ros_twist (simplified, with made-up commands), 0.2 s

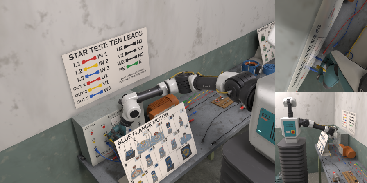R 461 -567 149, 89 -13 -43, -45 -14 -88, 0, tips 18 37 106, 19 55 108, 7 45 63, -10 43 56, -22 41 51. Base. Camera 697 383 1004, -35 -78 -52, -88 46 -9

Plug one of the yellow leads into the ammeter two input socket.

twist: {linear: {x: -0.004, y: -0.012, z: 0.006}, angular: {x: 0.00, y: 0.00, z: 0.00}}
gripper: {position: 0.000}
thumb: {thumb_x: 0.000, thumb_y: 0.000, thumb_z: 0.000}
index: {index_x: 0.000, index_y: 0.000, index_z: 0.000}
middle: {middle_x: 0.000, middle_y: 0.000, middle_z: 0.000}
ring: {ring_x: 0.000, ring_y: 0.000, ring_z: 0.000}
little: {little_x: 0.000, little_y: 0.000, little_z: 0.000}
cmd_vel: {linear: {x: 0.000, y: 0.000}, angular: {z: 0.00}}
